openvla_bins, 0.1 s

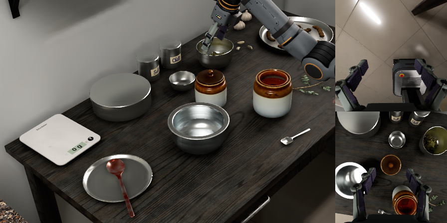R 142 -218 1726, -24 64 73, 59 -51 63, 75. L 205 590 1287, 7 81 59, 0 -59 81, 106. Camera 1846, -7 -81 -59

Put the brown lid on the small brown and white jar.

done
